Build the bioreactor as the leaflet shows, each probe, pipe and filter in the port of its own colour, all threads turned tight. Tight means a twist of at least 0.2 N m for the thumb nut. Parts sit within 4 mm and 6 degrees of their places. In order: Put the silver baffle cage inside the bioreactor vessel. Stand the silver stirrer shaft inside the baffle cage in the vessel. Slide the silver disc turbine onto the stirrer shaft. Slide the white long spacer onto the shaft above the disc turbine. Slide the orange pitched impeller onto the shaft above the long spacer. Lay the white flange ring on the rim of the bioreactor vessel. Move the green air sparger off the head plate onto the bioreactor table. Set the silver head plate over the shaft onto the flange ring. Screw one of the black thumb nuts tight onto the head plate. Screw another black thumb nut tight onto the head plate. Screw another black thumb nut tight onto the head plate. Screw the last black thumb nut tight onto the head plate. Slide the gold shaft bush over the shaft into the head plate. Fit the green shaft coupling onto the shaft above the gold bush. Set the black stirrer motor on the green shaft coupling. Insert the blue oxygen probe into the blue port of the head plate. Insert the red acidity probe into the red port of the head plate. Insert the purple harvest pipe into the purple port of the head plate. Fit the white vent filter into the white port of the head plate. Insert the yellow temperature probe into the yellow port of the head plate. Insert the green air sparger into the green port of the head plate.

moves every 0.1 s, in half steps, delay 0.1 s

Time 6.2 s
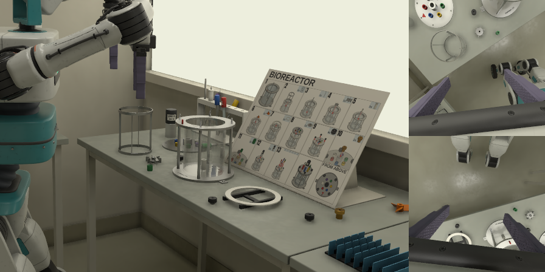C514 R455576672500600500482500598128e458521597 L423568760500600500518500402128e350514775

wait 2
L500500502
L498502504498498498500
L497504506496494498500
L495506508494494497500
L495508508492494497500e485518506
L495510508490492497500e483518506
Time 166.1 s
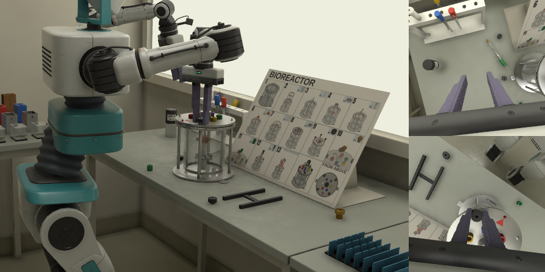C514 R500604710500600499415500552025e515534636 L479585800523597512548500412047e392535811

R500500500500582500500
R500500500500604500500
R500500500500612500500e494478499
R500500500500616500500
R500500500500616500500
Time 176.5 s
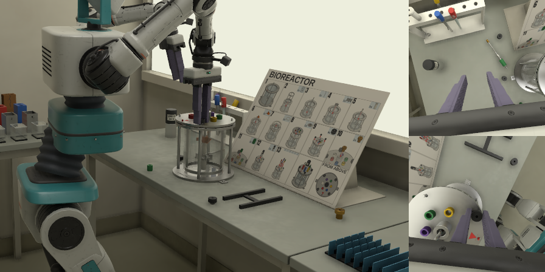C514 R500604710501600499427500431026e496502643 L479584800523597512548500412047e392535811

hold
R500500500500502500500
R500500500500502500500
hold
R500500500500512500500
R500500500500528500500
R500500500500530500500
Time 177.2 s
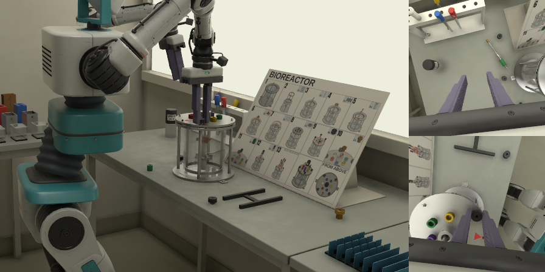C514 R500604710501600500419500441025e494500644 L479585800523597512548500412047e392535811

R500500498500516500500
R500500500
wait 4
R500502500
hold
hold
R500502500500502500525
hold
hold
R500502500500500500500
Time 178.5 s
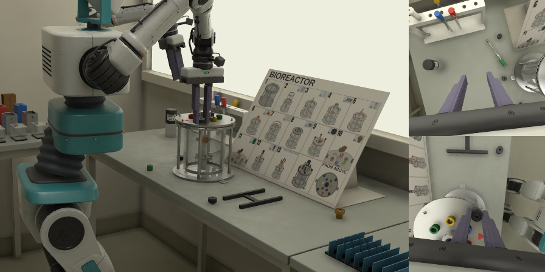C514 R500604710500600500412500453025e493500645 L479585800523597512548500412047e392535811

hold
hold
hold
hold
R500486500
R500462500
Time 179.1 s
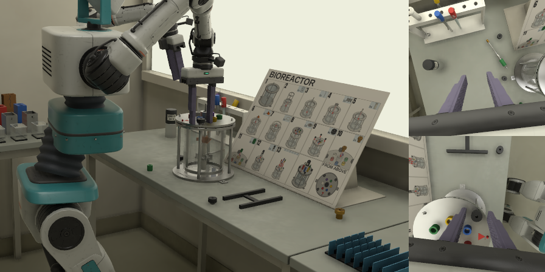C514 R500604710500600500412500453050e493500645 L479585800523597512548500412047e392535811

R501450488500486500500
R507456469500460500500
R514472447500438500500
R516490429500428500500
R516508423500426500500
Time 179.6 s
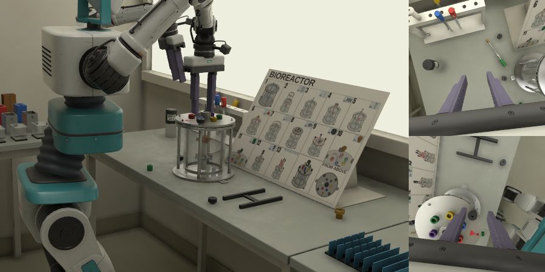C514 R502594703501600500428501431050e494498634 L479585801523597512548500412047e392535811

R516524427498424500500
R515540435498424500500
R512554445498424500500
R511564451498424500500
R509568455498422500500
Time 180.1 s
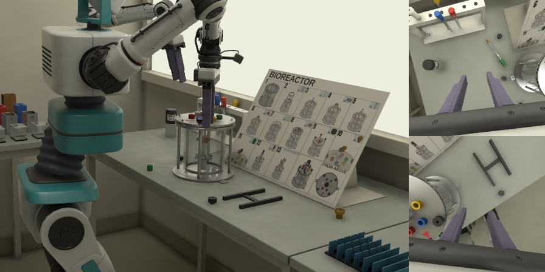C514 R506602684501600501492501400050e501507614 L479585800523597512548500412047e392535811

R509570455500422502500e529564457
R509572455500424502500e529576451
R511572455500424500500e521574450
R511570455500424498500e513572455
R509570455500424498500e507570456
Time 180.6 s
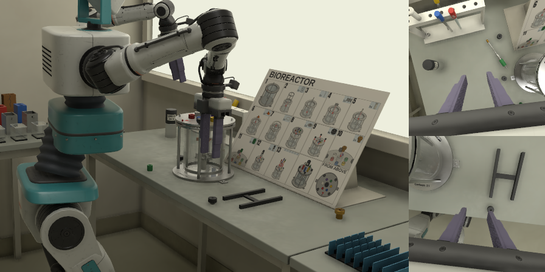C514 R509622672500600501562501421050e509525602 L479585800523597512548500412047e392535811

R509572455500424500500e503566458
R510566459500430500500e498560462
R508558463500438500500e495548471
R505540474500456500500e494534477
R503516488500480500500
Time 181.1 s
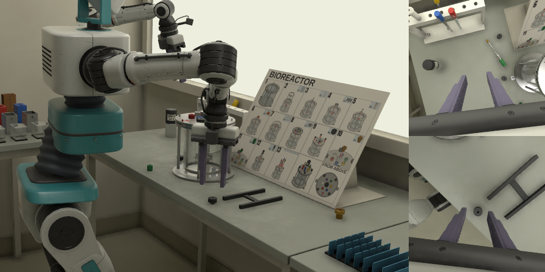C514 R511640660499600500598501478050e509542591 L479585800523597512548500412047e392535811

hold
L500500500
hold
R500510502
R500526502498502498500
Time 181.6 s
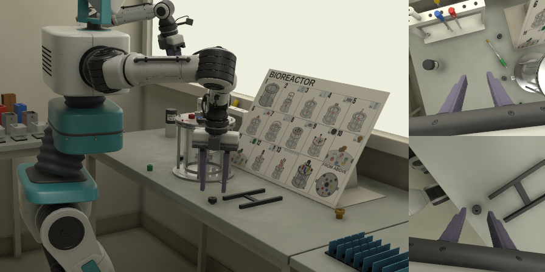C514 R512642658499600500599501487050e509544589 L479585800523597512548500412047e392535811

R500538502
R500540502500500500500
R500530500
Re500512498
R500502500
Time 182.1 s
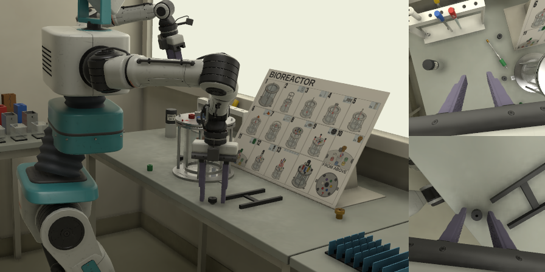C514 R512651659500600500599500486050e511548592 L479585800523597512548500412047e392535811

hold
hold
R498500500500500500460
R498500500500500500460
R500500500500500500460
hold
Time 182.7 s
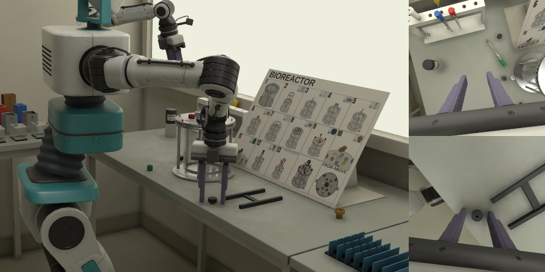C514 R511651659500600500599500486050e510549592 L479585800523597512548500412047e392535811

hold
R500500500500500500471
hold
hold
R500488500
R500468502
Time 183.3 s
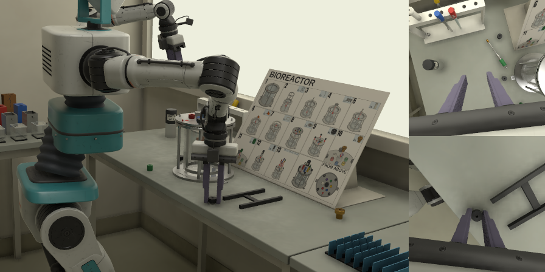C514 R511651659500600500599500486025e510549592 L479585800523597512548500412047e392535811

R504450515500482500500
R514440536500456500500
R518438552500436500500
R520440560500428500500
R521440563500426500500
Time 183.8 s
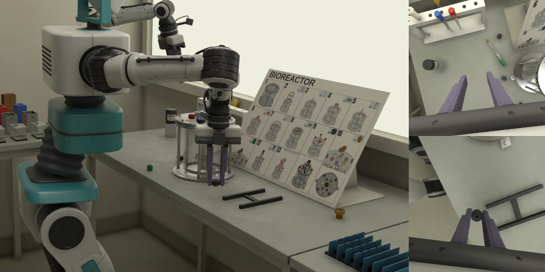C514 R514638666500600500599500516025e511543595 L479585800523597512548500412047e392535811

R521440563500426500500e512472556
R520440560500426500500e508470553
R520440560500424500500
R522440561500424500500
R521440563500426500500
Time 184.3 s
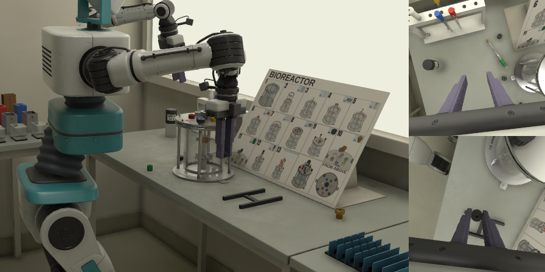C514 R519621683500600500564500577025e515536610 L479585800523597512548500412047e392535811

R519442562500426498500
R520442560500426498500
R522442561500426500500
R522442561500424500500e494480560
R517448564500424500500
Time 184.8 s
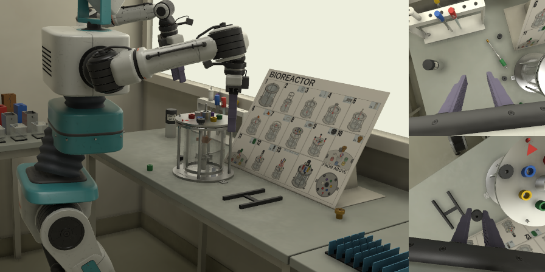C514 R525604700500600500499500600025e515533626 L479585800523597512548500412047e392535811

R511456570502426498500
R502472575502426498500
R493486580500424498500
R488502571500434500500 L500500500500502500500
R492516553500454498500
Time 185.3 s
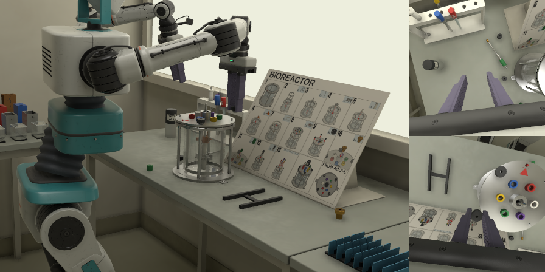C514 R527594720500600500433500574025e512531646 L479585800523597512548500412047e392535811

R497518532502472498500
R499510512
R500502502
R500500500500500500500
R500500500
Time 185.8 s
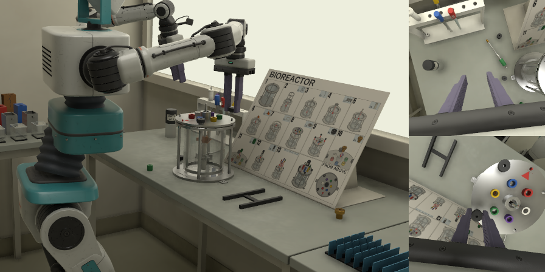C514 R525597728500600501417500556025e510534654 L479585800523597512547500412047e392535811

hold
R500508500
R500522500
R500528500
R500524500
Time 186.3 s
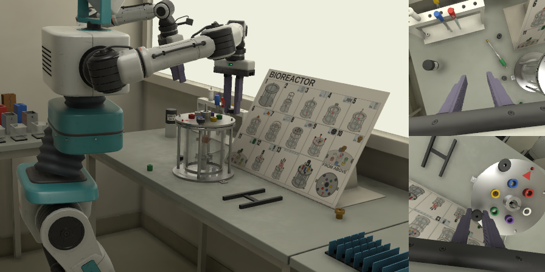C514 R525599728500600500417500556025e510535654 L479585800523597512547500412047e392535811

R500516500500522500500
R500508500500562500500
R498502500500594500500
R498502500500610500500e496486504
R498502500500588502500
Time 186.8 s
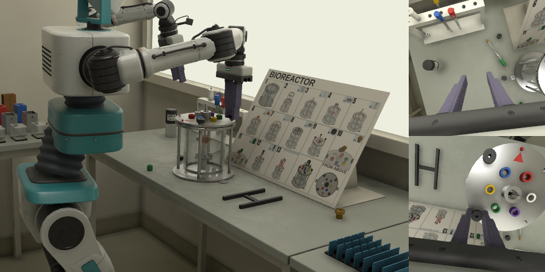C514 R526603728500600500447500585025e511536654 L479585800523597512547500412047e392535811

R498502500500542502500
hold
R500502500500500500500
hold
R500502500500520500500
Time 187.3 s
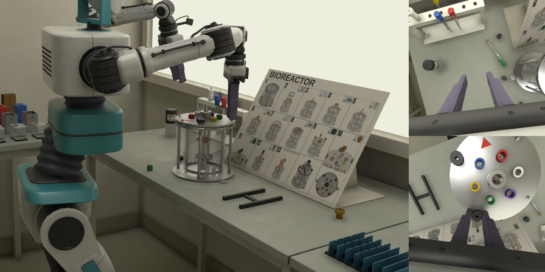C514 R526603728500600500485500599025e510534654 L479585800523597512547500412047e392535811

R500502500500558500500
R500502500500588500500
R500502500500606500500
R500502500500614500500e494482501
R500502500500616500500
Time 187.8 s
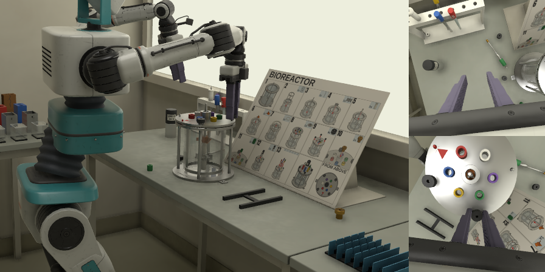C514 R526603728500600500553500585025e510533654 L479585800523597512547500412047e392535811

R500502500500616500500
R500502500500616500500
R500502500500616500500
R500502500500616500500
R500502500500616500500
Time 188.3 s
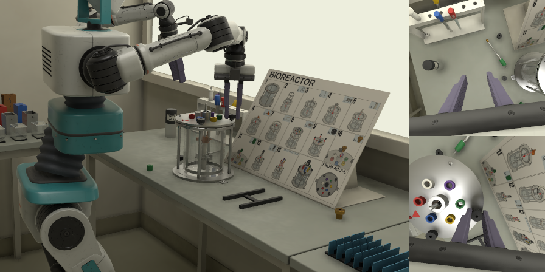C514 R526603728500600500599500490025e508529655 L479585800523597512547500412047e392535811

R500502500500616500500e490480503
R500502498500616500500
R500502498500616500500
R500502498500614500500
R498502498500614500500
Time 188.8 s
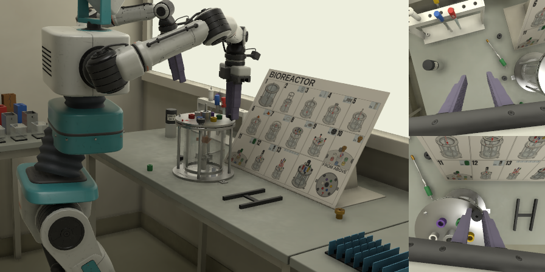C514 R526603728500600500535500407025e506525656 L479585800523597512547500412047e392535811

R498502498500616500500
R498502498500616500500
R498502498500616500500e485478512
R498502500498616500500
R498504500498616500500
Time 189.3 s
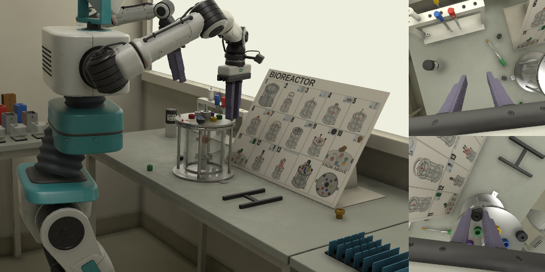C514 R526603728500600500432500426025e503520658 L479585800523597512547500412047e392535811

R498504500500616500500
R498502500500590500500
R498502500500542500500
hold
hold
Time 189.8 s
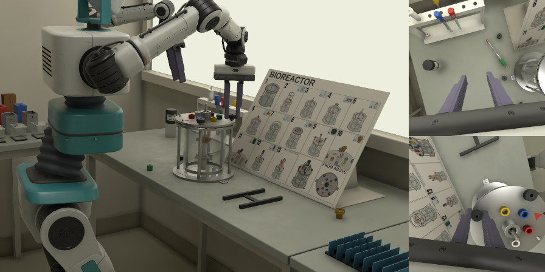C514 R526603728500600500400500492025e499516660 L479585800523597512547500412047e392535811

R498502500500500500510
R498502500500500500508
hold
hold
R502500500500494500500
R502500500500470500500
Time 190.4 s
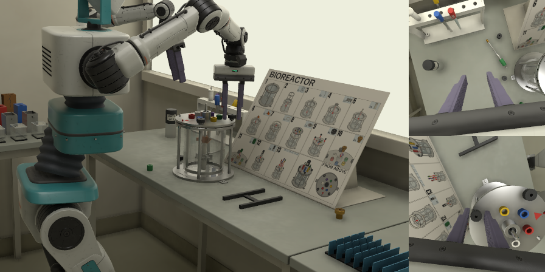C514 R525603728500600500400500492033e499516660 L479585800523597512547500412047e392535811

R500500500500442500500
R500500500500414500500
R500500500500394500500
R500500500500386500500
R502500500500386500500
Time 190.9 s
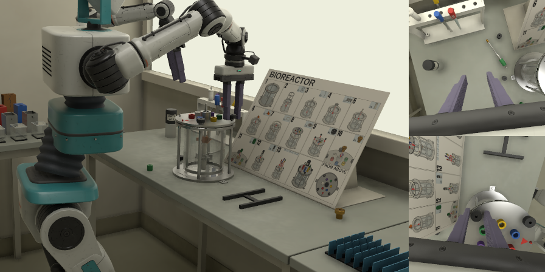C514 R525603728500600500424500435033e502519658 L479585800523597512547500412047e392535811

R502500500500386500500e509512495
R500500500500384500500
R500500500500384500500
R500500500500384500500
R500500500500384500500
